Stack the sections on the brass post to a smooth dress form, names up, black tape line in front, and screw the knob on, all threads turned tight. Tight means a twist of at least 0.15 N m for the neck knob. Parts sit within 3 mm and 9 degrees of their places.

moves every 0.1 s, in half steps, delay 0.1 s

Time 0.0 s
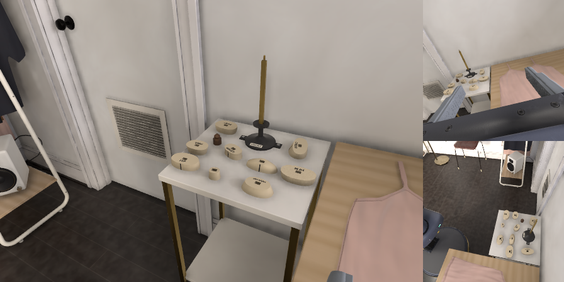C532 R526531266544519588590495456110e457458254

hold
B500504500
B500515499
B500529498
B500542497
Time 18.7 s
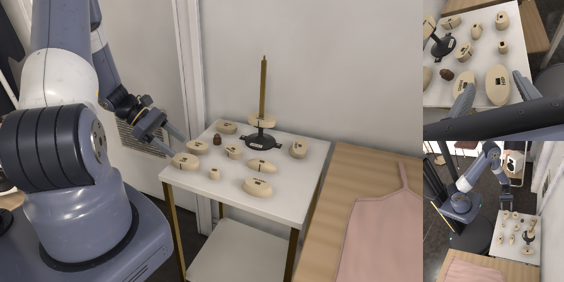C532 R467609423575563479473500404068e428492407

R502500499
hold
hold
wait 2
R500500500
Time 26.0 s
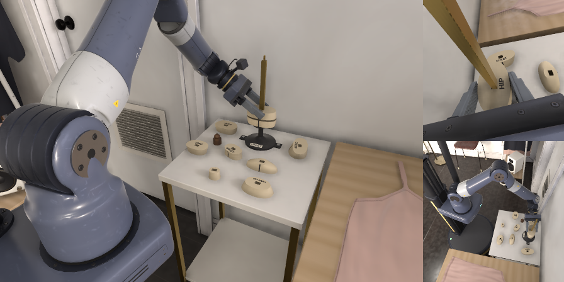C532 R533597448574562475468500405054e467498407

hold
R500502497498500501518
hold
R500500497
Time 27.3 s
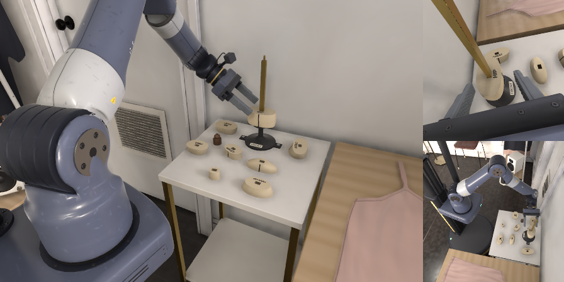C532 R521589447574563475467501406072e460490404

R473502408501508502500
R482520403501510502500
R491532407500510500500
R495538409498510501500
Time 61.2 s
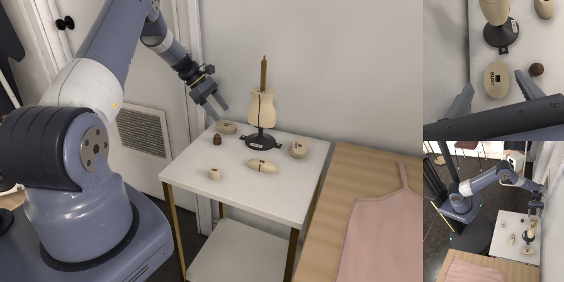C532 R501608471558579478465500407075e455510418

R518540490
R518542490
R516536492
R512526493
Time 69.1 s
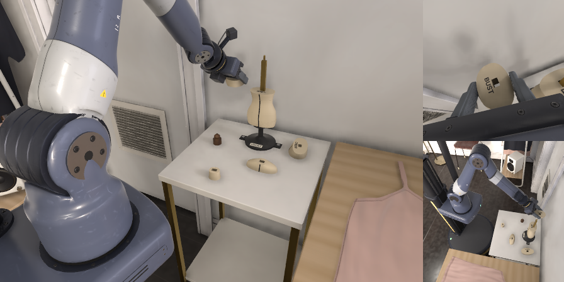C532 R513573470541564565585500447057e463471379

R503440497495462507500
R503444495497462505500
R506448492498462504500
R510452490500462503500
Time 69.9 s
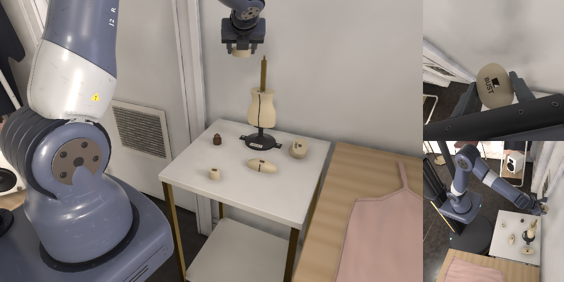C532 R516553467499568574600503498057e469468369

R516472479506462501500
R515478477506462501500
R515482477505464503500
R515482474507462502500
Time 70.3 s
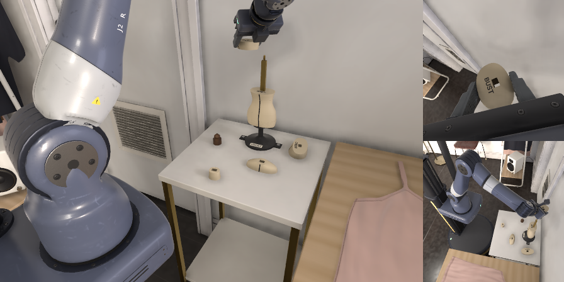C532 R520546462475565572595503530057e478472369

R517486473507462502500
R517490473506464501500
R517492470506464501500
R516494469507462502500
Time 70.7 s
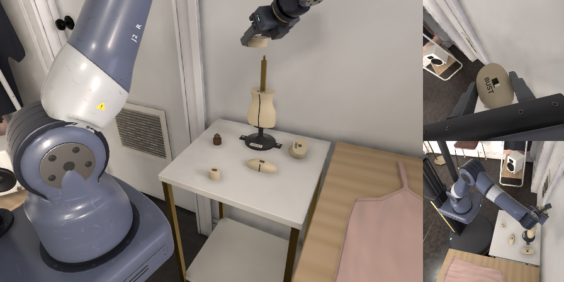C532 R524544457457562566585503553057e485477370

R516500469507462502500
R514506470506466501500
R511516475506474501500
R506524485503482500500
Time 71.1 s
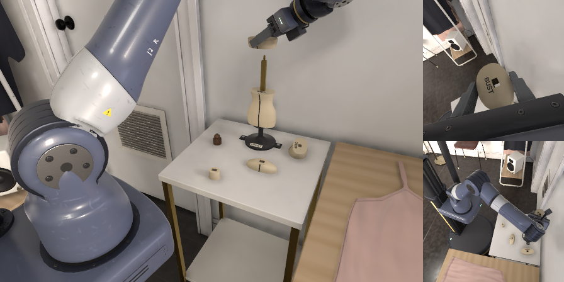C532 R528545449438558553565500576057e497487373

R501516494
R497504497502498499500
R497498497
R500498497500500500500
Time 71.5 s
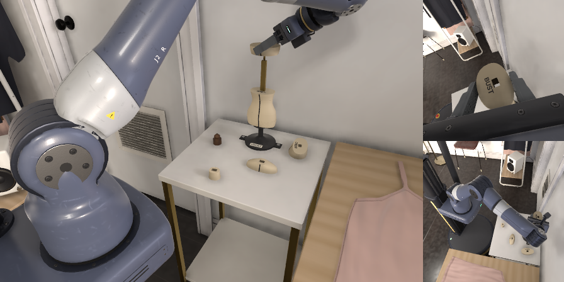C532 R528548448435558550560499580057e498489374

hold
R499500498
R499510498
R499522498
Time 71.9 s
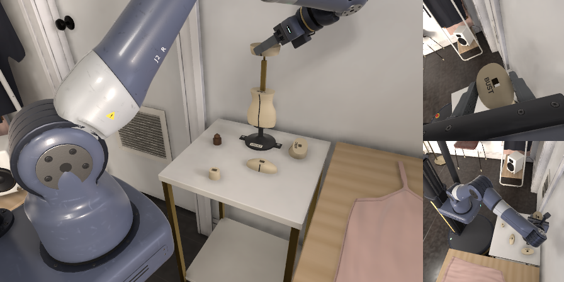C532 R529548448435558550560499580057e498489374

R499528498
R499532498
R499546498
R500560497
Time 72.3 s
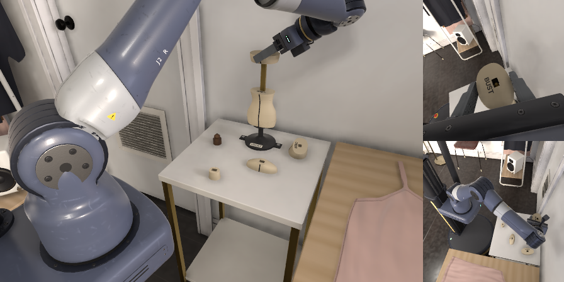C532 R528556448435558550560499580057e500492376

R502572499
R500576497
R500564497
R502540499
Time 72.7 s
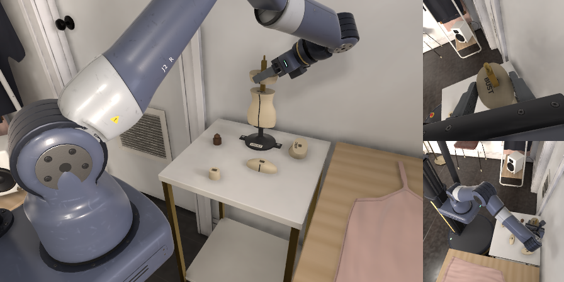C532 R528570448435557550560499580056e503497378

R500518497
hold
hold
R499500498500500500518
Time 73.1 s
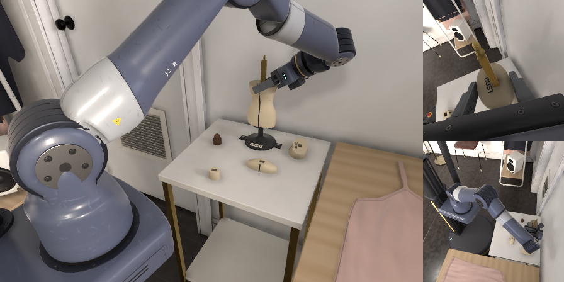C532 R528575448435557550560499580056e504500378

hold
hold
hold
hold
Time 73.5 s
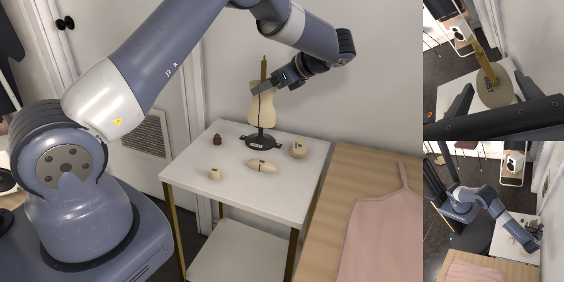C532 R528576448435557550560499580074e505500378

hold
hold
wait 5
R514488486
R532478473
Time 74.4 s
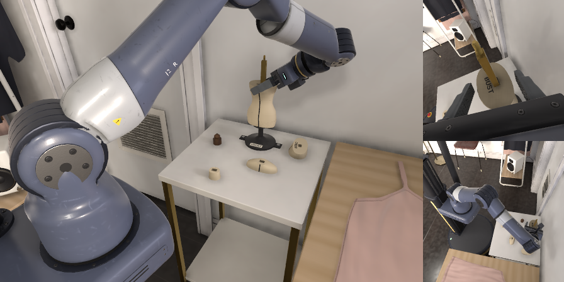C532 R530575447435557550560499580074e505500378

R549476462500508500500
R554486458503518500500
R546502465503528500500
R529520479501534502500
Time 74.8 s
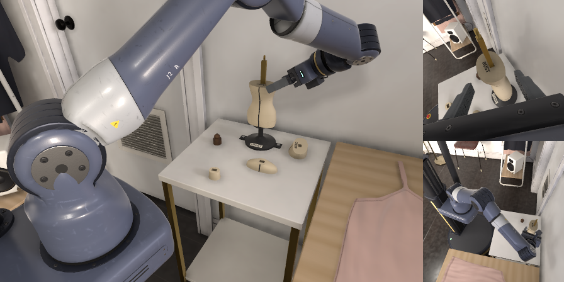C532 R541572439442557558570499572074e508498371

R520532486503536500500
R514534489502536499500
R514538489502538499500
R512536490502536499500
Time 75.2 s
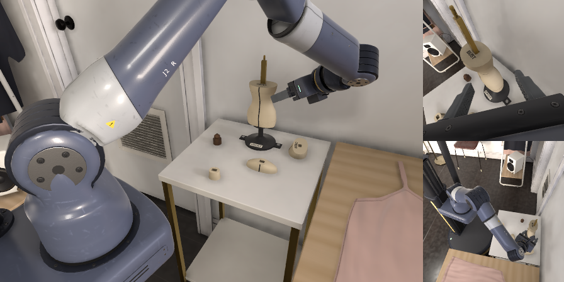C532 R545580437460555573587498549074e507494367

R511536491500536500500
R510536490500536500500
R510536490502536499500
R511536491502536499500
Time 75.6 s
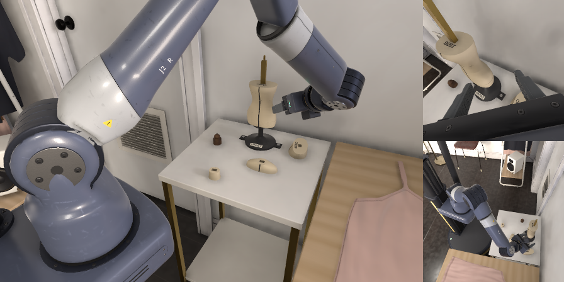C532 R547587435479555581596498527074e506493365

R510538490500536500500
R511538488500536500500
R511536488500536500500
R511536488498538501500
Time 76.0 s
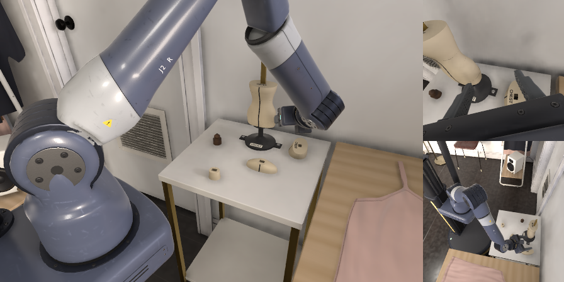C532 R550596433502554584600498500074e506492365

R511536488498538501500
R511534488498536501500
R511534485498534501500
R513532484497534503500
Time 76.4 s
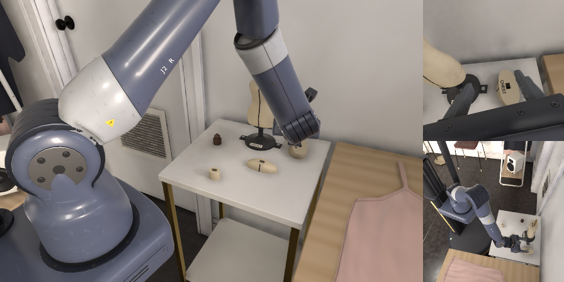C532 R552604431524555580596499471074e506494368

R510526487497528503500
R505518491498520501500
R503508495499512498500
hold
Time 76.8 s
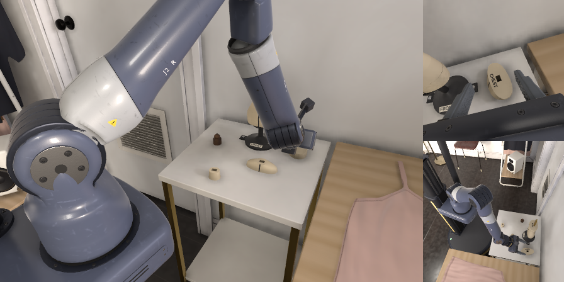C532 R555610428539557573589499454074e506496372

R499498498500500500500
hold
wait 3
R500498500
R501498502
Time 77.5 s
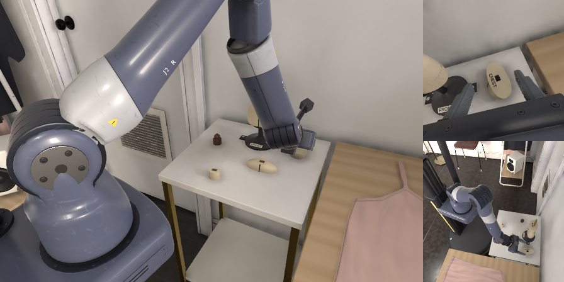C532 R554610428539557573589499454074e506496372

hold
hold
hold
R504512507
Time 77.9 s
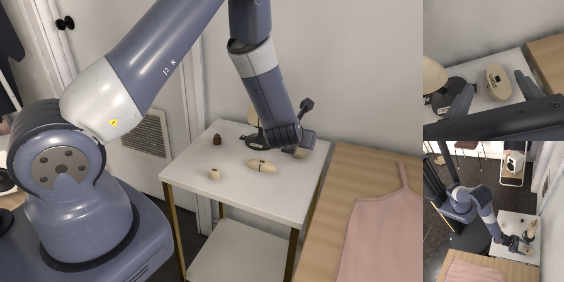C532 R555610429539557573589499454074e506496372

R508528516
R511536520
R511536520
R510530518
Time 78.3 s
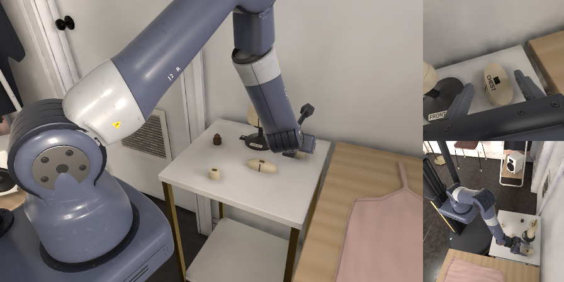C532 R557617433538557573589499454074e509503376

R507522515
R502510506
R500502500
hold
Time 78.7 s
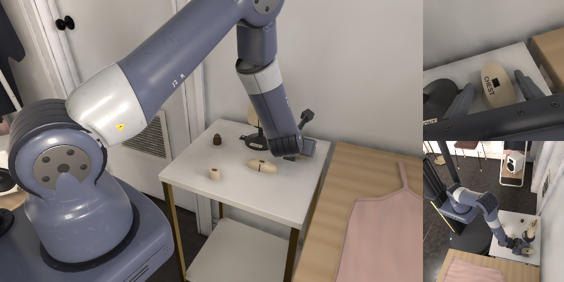C532 R558620435539557573589499454074e510507377

R499498498500500500473
hold
hold
hold
hold
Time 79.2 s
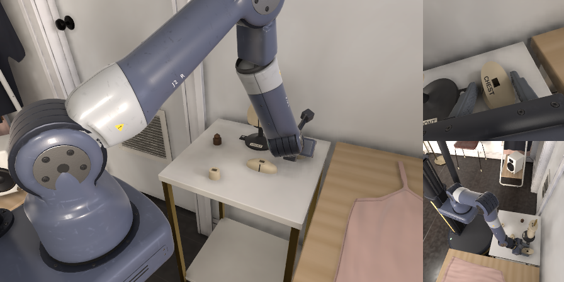C532 R558620435539557573589499454057e510507377

hold
hold
hold
R500476500
R500448500
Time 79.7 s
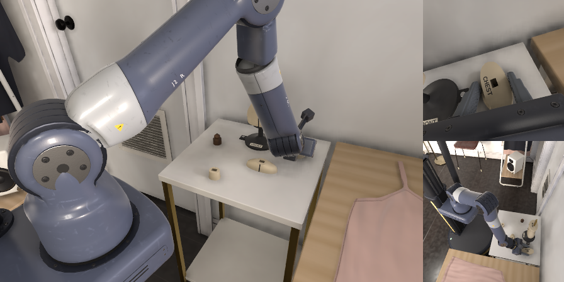C532 R558619435538557573589500454051e509505377

R494422505503490497500
R489408512506476495500
R489408515508468494500
R488416517509464495500
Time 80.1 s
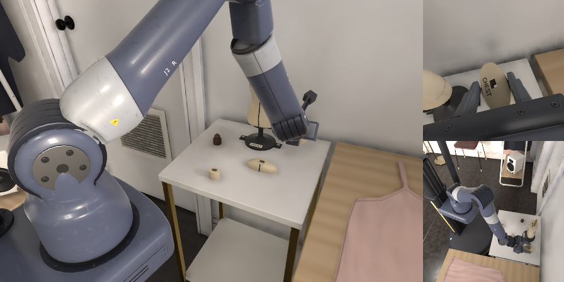C532 R557602437531554578593498464050e504493371

R487420519507462496500
R488424517506462498500
R491420518504462499500
R491422518503462500500
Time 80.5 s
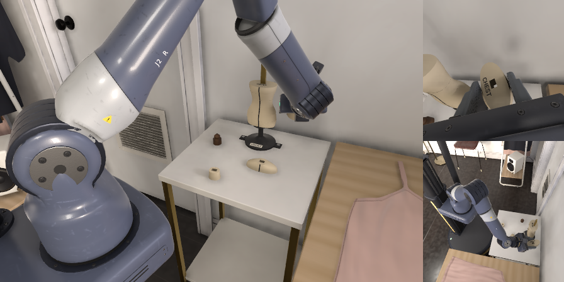C532 R555587441512550586599497488050e502489367

R490420516501462502500
R487422513500462503500
R483420514500462503500
R481420515497462503500
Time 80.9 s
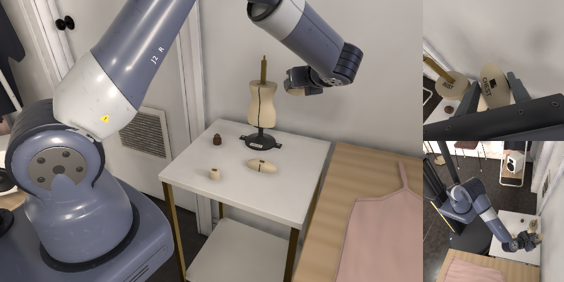C532 R552568444483549585598498520050e501487365

R480422514495462504500
R476428512495462504500
R470436511494462502500
R465444508493464504500
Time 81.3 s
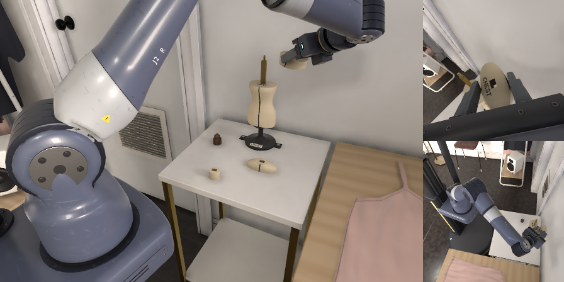C532 R547551447459552575588502547050e501489368

R457454504491464502500
R449470504490462503500
R443486503490464503500
R443500500490466503500
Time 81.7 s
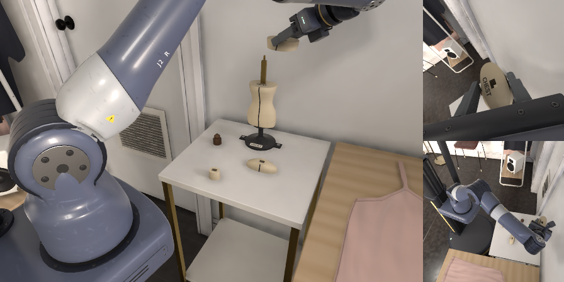C532 R539543449441556558574507567050e502492372

R453512500491474502500
R469520500496484501500
R483514498497492500500
R493506498
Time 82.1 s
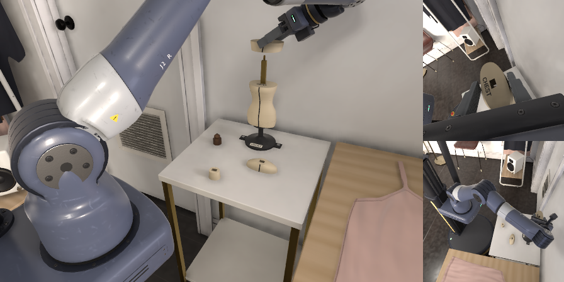C532 R529546449431558542559513580050e501495378

hold
hold
hold
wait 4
R497510497503498500500
